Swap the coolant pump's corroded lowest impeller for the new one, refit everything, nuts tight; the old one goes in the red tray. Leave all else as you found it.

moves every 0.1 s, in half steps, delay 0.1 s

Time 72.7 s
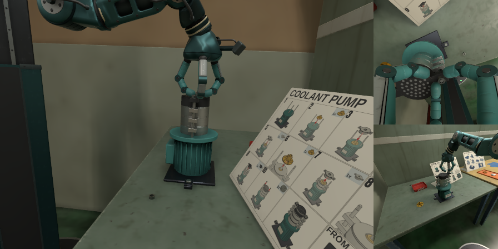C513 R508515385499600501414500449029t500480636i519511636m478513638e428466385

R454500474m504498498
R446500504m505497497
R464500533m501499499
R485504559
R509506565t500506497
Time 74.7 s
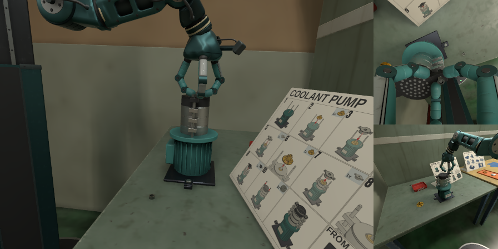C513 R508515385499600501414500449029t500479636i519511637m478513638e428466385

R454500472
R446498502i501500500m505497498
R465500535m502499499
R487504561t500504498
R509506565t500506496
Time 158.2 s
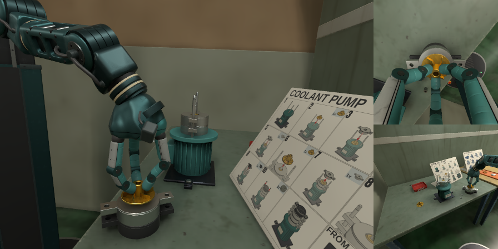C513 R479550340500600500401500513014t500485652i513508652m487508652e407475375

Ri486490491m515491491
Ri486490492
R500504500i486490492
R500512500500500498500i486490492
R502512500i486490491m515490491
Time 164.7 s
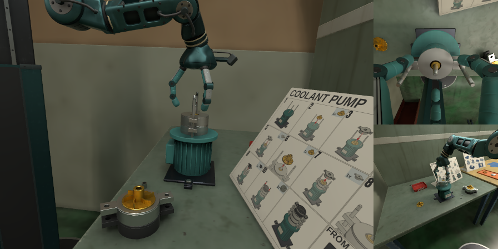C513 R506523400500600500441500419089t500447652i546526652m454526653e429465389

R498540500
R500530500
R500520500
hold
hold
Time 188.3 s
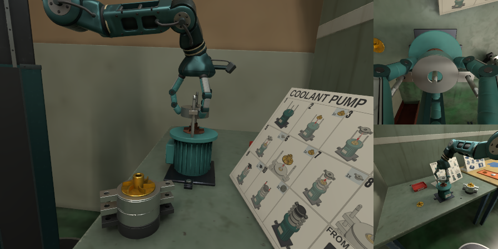C513 R505521400500600500441500419073t500454652i539522652m462522652e429465389

R500434500
R500434498500502500500
R498436494
R494448480500508502500
R489466463500518502500
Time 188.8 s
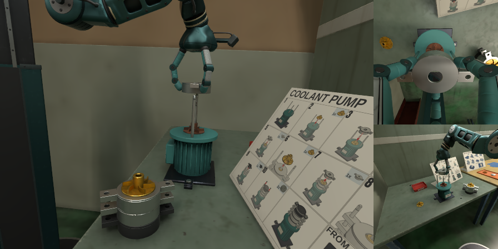C513 R505505398500600500439500421073t500454652i539522652m462522652e430464388

R481482437500530500500
R475494414500540500500
R468504396500548500500
R463512389500552500500
R459528391500552500500
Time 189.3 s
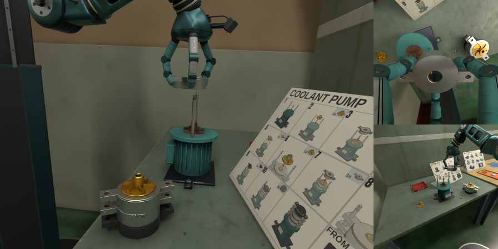C513 R498505375500600501414500449073t500454652i539522652m462522652e422469381

R458544397498552500500
R455562409498548502500
R453574419498544500500
R454584425498542500500
R454586429498540500500
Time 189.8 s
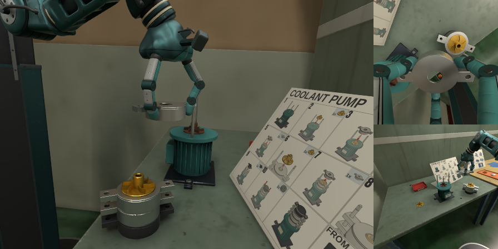C513 R486522352500600501401500490073t500454652i539522652m462522652e410474377

R459580437500536500500
R464570447500530500500
R475554462498522500500
R486540479498512498500i478489494
R495524492498504498500i478489494
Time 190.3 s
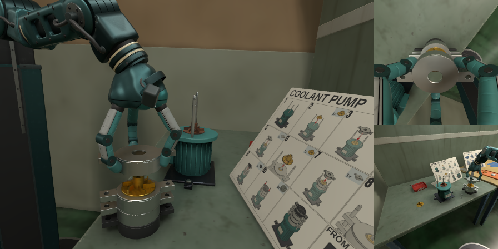C513 R478539340500600501401500514073t500454652i539522652m462522652e405475376

R498510500i478489494
Ri478489494
Ri478489495
R500496500i478489495
Ri478489494
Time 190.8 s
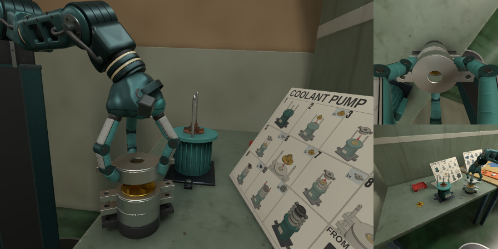C513 R478541339500600500401500514073t500454652i539522652m462522652e405476376

R500498500i478489494
R500510502i478489494
R498520502i478489494
R498524502i478489494
R500522500i478489494
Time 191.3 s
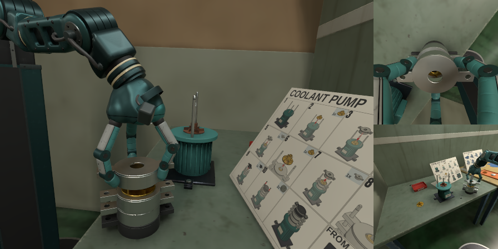C513 R478544340500600500401500514073t500454652i539522652m462522652e405475376

R500520500i478489494
R500516500i478490494
R500508502i478490494
R500502500i478490494
Ri478490494
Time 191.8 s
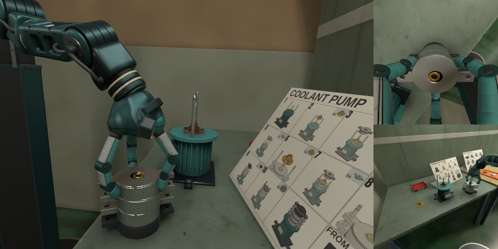C513 R478548340500600500401500514073t500454652i539522652m462522652e406475376

R498500500i478490494
R498502500t500514498i483492496m516491496
Rt500505499i494497499m506497499
Rt500499500i501500500m499500500
Rt500499500i501501500m499501500
Rt500498500i501501500m498501500
Rt500498500i502501500m498501500
Rt500495500i506503500m494503500
Rt500494500
Rt500496500
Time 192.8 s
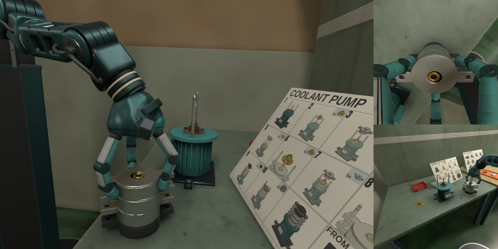C513 R478548340500600500401500514084t500448652i543525652m457525652e406475376

Rt500499500
Rt500501500
R500498500
hold
hold
R500496500
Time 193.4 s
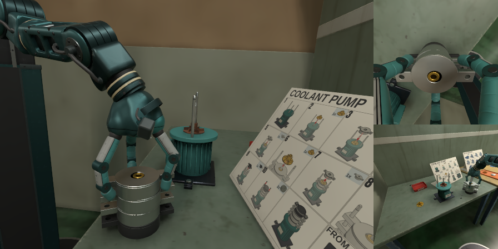C513 R478548340500600500401500514089t500446652i546526652m454526652e406475376

R500486500
R500472500
R500458500
R500450500
R500456500
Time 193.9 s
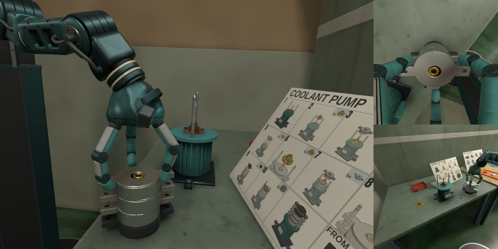C513 R478541340500600500401500514090t500446652i546526652m454526652e404476377

R500470500
R500486500
hold
hold
R507484509500496500500t500503500i497499500m503498500
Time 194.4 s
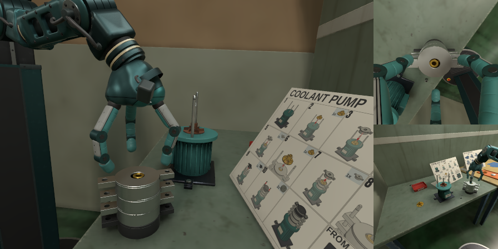C513 R478536340500600500401500514090t500446652i546526652m454526652e404476377

R514468519500490500500t500509500i493496500m508496500
R524446530500482500500t500512500i489494500m511494500
R531430542500474500500t500512500i490494500m510494500
R539414555500468500500t500512500i490494500m510494500
R541412567500462502500t500512500i490494500m510494500
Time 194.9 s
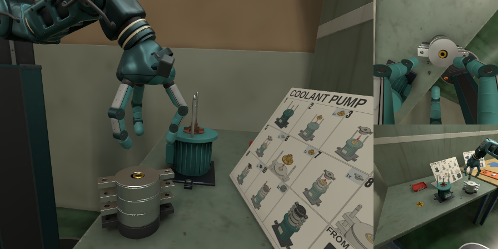C513 R483523347500600500400500499065t500459652i536521652m465520652e408475377

R545418581500456502500t500512500i490494500m510494500
R548432593502452500500t500510500i490494500m510494500
R546452603502448500500t500506499i492496498m508496498
R545470611502444500500t500501500i499499500m501500500
R541486615500444502500t500501500i498499500m502499500
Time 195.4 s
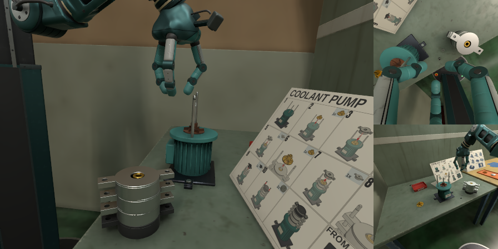C513 R495506371500600500410500457035t500474652i522513652m478513652e421470381

R539496613500446500500t500510496i488493495m512493495
R534500600502452500500t500501501i499500501m500500501
R526500580502460500500t500504499i495497498m505497498
R519498557502472500500t500495502i505503503m494503503
R511500535502482500500
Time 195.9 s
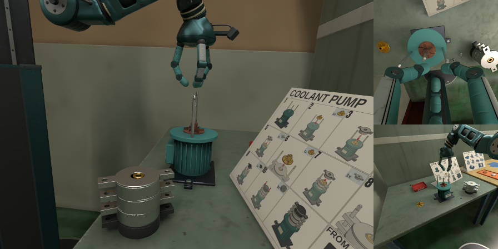C513 R505505396500600499436499423026t500478651i518510651m482510651e430464388

R505500518t500497501
hold
hold
hold
R500516498
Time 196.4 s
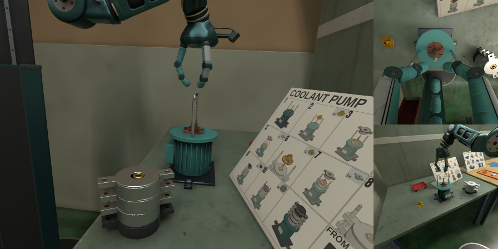C513 R506505400500600500440500420033t500475652i521512653m479512652e431464389

R500536498
R500556500
R500568500
R498574500
R498574500
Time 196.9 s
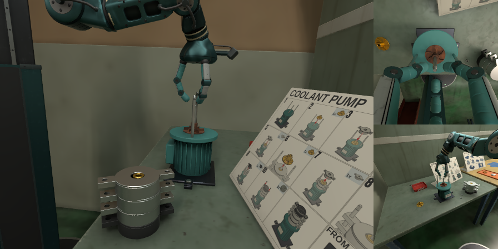C513 R506519400499600500440500420033t500475652i521512653m479512652e430465389

R500566500
R500556500
R500542500
R500530500
R500514500
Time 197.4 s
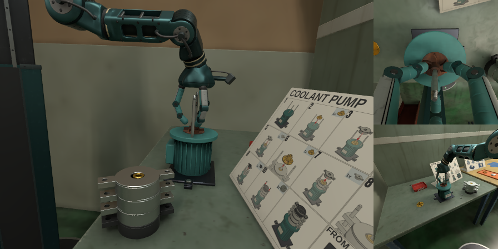C513 R505533400499600500440500420033t500475652i521512653m479512652e430465389

hold
hold
Rt500502500i497498500m502499500
Rt500505500i495497500m504498500
hold
Rt500505500i495497500m504497500
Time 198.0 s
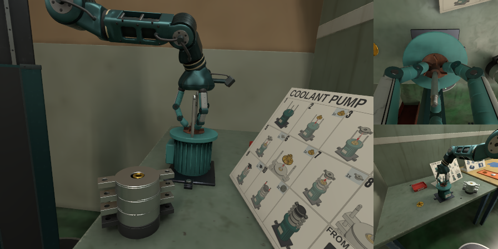C513 R505533400500600500440500420027t500478652i518510653m481511653e430465389

Rt500505500i495497500m504497500
Rt500505500i495497500m504497500
Rt500499500i495497500m505497500
Rt500499500i499500500m505497500
Rt500504498i495497497m503498498
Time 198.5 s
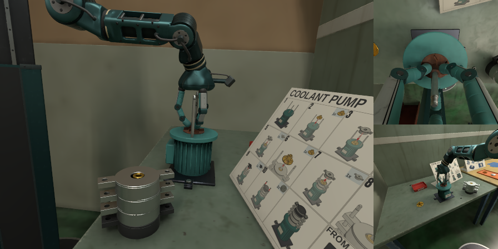C513 R506533400500600500440500420017t500481653i513508654m486508653e430465389

Rt500510497i489494494m509495495
Rt500512495i486492492m511493492
hold
R500498500
R500484500m511494494
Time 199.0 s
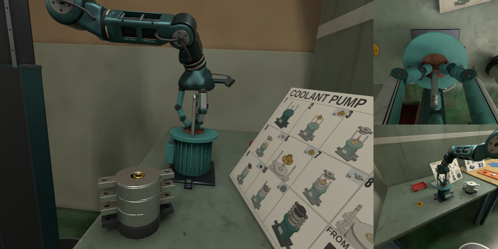C513 R506534400500600500440500420014t500483652i513507653m487508652e430465389

R500466500i487493493
R498452500
R498444500i486493492m512494494
R498440500t500511495i484492491m513493493
R500438500t500513494i483491490m515492492
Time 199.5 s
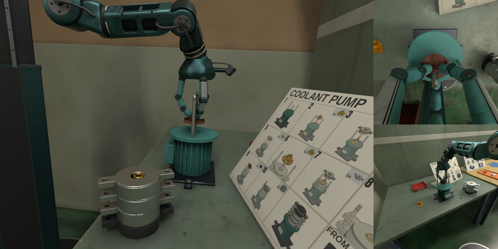C513 R505523400500600500440500420014t500483652i513507653m487508652e429465389

R500440500i482491489m516492491
R500440500i482491489m515492491
R500440500i482491489m515492491
R500440500500504500500i482491490
R500444500500518500500i482491490m515492492
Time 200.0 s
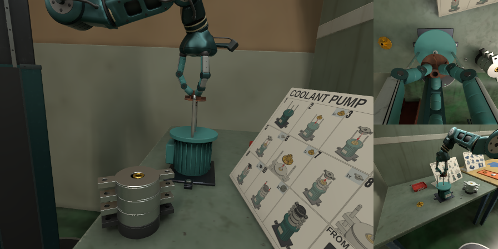C513 R505508400500600500440500420014t500483652i512507652m487507652e431464389

R500452500500536500500i482491490m515492492
R500464500500552500500i482491490m515492492
R500474500500560500500t500514493i482492489m515492491
R500482500500552500500i482492489m515492491
R498488500500534500500i482492489m515492491
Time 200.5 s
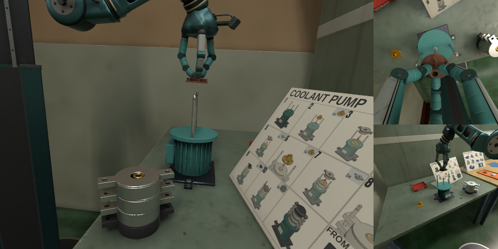C513 R506497400500600500414500449014t500483652i512507653m487508652e429465391

R500494500500518500500i482492490m515493492
R500498500i482492490m515493492
Ri482492490m515493492
Ri482492490m515493492
Ri482492490m515493492 B500500501
Ri482492490m515493492 B500500507
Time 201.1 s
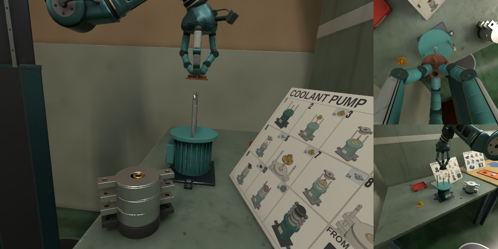C513 R506496400500600500408500460014t500484652i512507653m487508652e429465392

Ri482492490m515493492 B500500518
Ri482492490m515493492 B500500533
R500498504i482493490m515493492 B500500546
Ri482493490m515493492 B500500557
Ri482493490m515493492 B500500566
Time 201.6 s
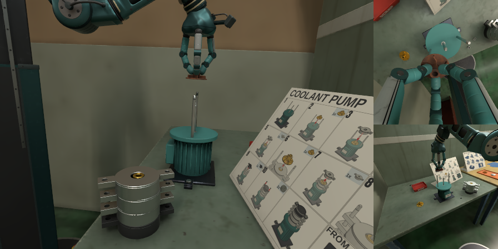C513 R505496414500600500413500450014t500484652i512507653m487508652e430465400

Ri482493490m515493492 B500500572
R498500502500498500500i482493490m515494492 B500500577
Ri482493490m515494492 B500500579
Ri481493490m515494492 B500500578
Ri481493490m515494492 B500500574
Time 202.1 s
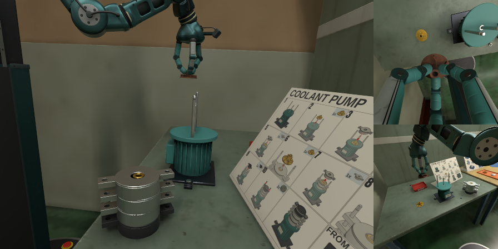C513 R498496452500600500431500428014t500484652i512507653m487508652e429465418

R501498498i481493490m515494492 B500500568
Ri481493490m515494493 B500500560
Ri481493490m515494493 B500500549
Ri481493489m515494492 B500500538
Rt500514493i481494490m516494492 B500500525
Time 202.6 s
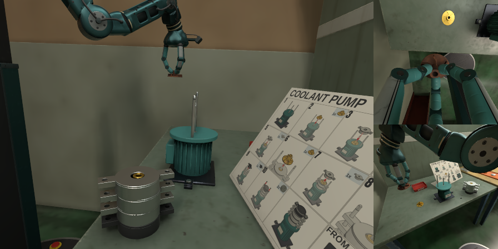C513 R484496479500600500448500415014t500484652i512507653m487508652e425465430

R502498497i481494490m516494492 B500500511
R502498497500502500500i481494490m516494492 B505500504
Ri481494490m516494492 B514500507
Ri481494490m516494492 B526500514
Ri481494490m516494492 B537501520
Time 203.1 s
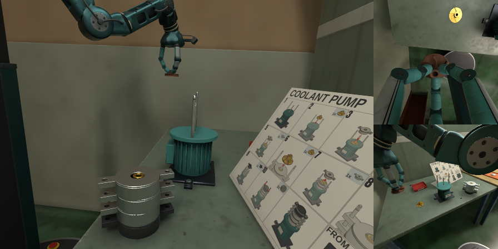C513 R484496484501600500451500413014t500484652i512507653m487508652e430465432

Ri481494490m516494492 B547501525
R507504500i481494489m516494492 B554501529
Ri481494489m516494492 B561502533
Ri481494490m516494492 B565502537
R499498502i481494490m516494492 B568502537
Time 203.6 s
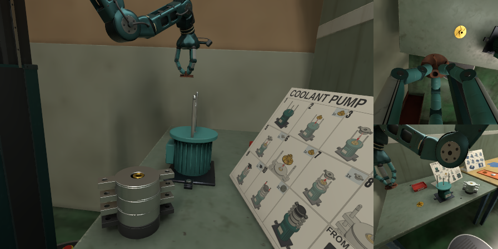C513 R503496493500600500460500408014t500484652i512507653m487508652e455465436

Ri481495490m516494492 B569502537
Ri481494490m516494492 B568502538
Ri481494490m516494492 B564502536
Ri481495490m516494492 B559502532
Ri481495490m516494492 B552502528
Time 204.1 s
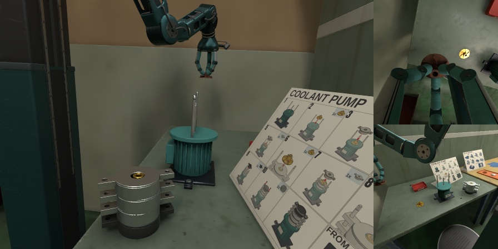C513 R525497508500600500473500404014t500484652i512507653m487508652e485465445

Ri481495490m516494492 B543501523
Ri481495490m516494492 B533501517
R497498497i480495490m516494492 B523501511
Ri480495490m517494492 B511500506
R495496497i480495490m517494492
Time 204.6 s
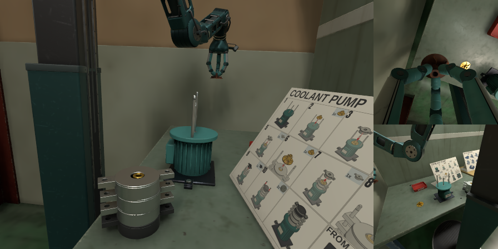C513 R536497517500600500480500402014t500484652i512507653m487508652e498465450

Ri480495489m517494491
Ri480495489m517494491
Ri480495489m517494491
Ri480495489m517494491
Ri480495489m517494491
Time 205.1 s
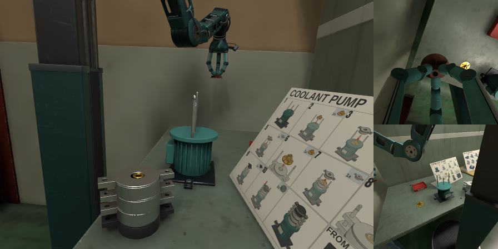C513 R535496517500600500480500402014t500484652i512507653m487508652e498465450

Ri480495490m517494491
Ri481495490m517494491
Ri481495490m517494491
Ri480495489m517494491
R505502496i480495489m517494491
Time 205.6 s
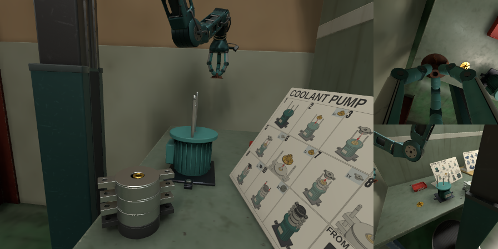C513 R535496517500600500480500402014t500484652i512507653m487508652e498465450

R513510487500504500500i480495490m517494491
R522518474500508500500i480496490m517495491
R535528458500514500500i480496490m517495491
R548538442500518500500i480496489m517495491
R557550428500522500500i480496489m517495491
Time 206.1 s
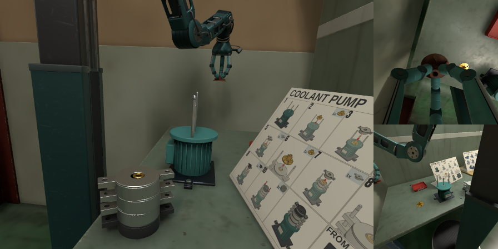C513 R541501510500600500473500404014t500484652i512507653m487508652e498468444

R564556423500524500500i480496489m517495491
R567556421500524500500i480496490m517495492
R567556421499524498500i480496490m517495492
R562556419499524498500i480496490m517495492
R557558416499524498500i480496490m517495491
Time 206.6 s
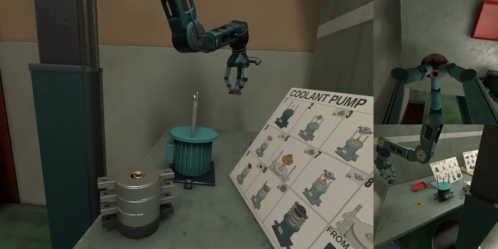C513 R558516490500600500453500412014t500484652i512507653m487508652e499472433

R552558412502524499500i480496490m518495491
R548558410502524499500i480496490m518495491
R541558408499526498500i480496490m517495491
R537558407499526498500i480496490m517495491
R534558404499526498500i480496490m517495491
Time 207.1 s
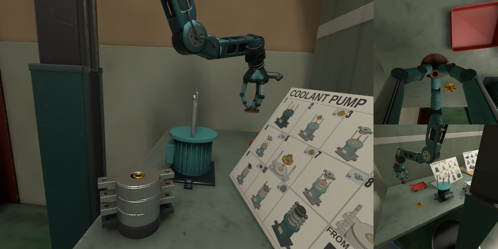C513 R570532466500600500434500425014t500484652i512507653m487508652e499474423

R531556403499524498500i480496490m517495491
R528556406500524500500i480496490m517495491
R528554412500522500500i480496490m517495491
R524546425499520498500i480496490m517495491
R518536443499516498500i480497490m517495491
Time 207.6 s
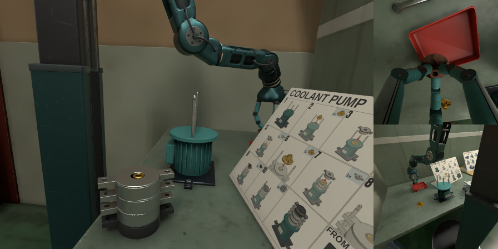C513 R578547442499600501420500441014t500484652i512507653m487508652e502474417

R510530465i480497490m517496492
R504524483499504498500i480497490m517496492
R502512496i480496490m517496492
Ri480496490m517496491
Ri480496490m517496491
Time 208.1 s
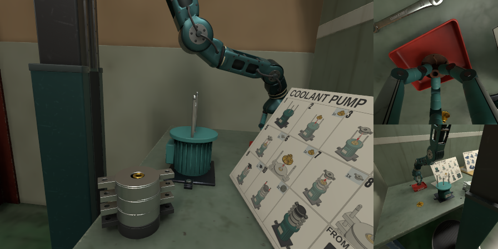C513 R580553435500600500416500446014t500484652i512507653m487508652e504473416

Ri480496490m517496491
R498504501i480496490m517496492
R500514500i480496490m517496492
R500524500i480496490m517496492
R500530497503500500500i480496490m517496491
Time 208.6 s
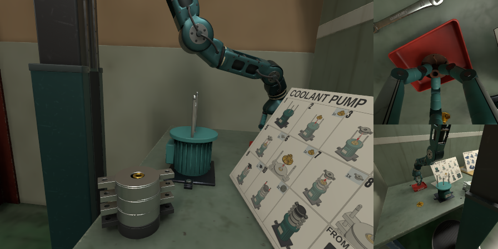C513 R580555435500600500416500446014t500484652i512507653m487508652e505473416

R500532500i480496490m517496491
R500528500i480496490m517496491
R500524500i480496490m517496492
R500520500i480496490m517496492
R500516500i480496490m517496492
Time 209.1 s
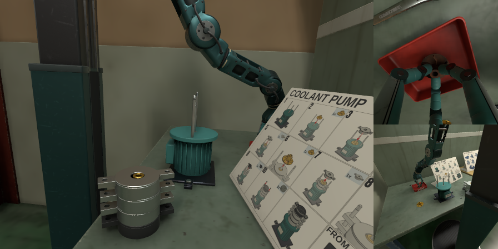C513 R580562435500600501416500446014t500484652i512507653m487508652e510470416

Ri480496490m518496491
Ri480496490m517496492
Ri480496490m517496492
Ri480496490m517496492
R499502498t500509496i487497494m512497495
Rt500502499i497499499m503499499
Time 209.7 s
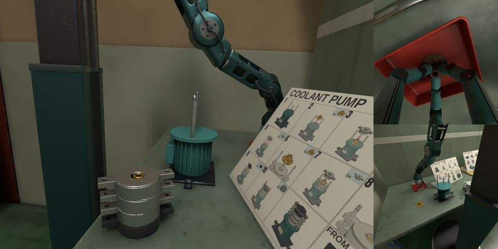C513 R580564435500600501416500446014t500484652i512507653m487508652e511470417

Rt500499500i501500500m499500500
Rt500499500i501501500m499501500
Rt500498500i502501500m498501500
Rt500498500i502501500m498501500
R498500501t500493500i508505500m494504500
Rt500492500i512507500m493504500
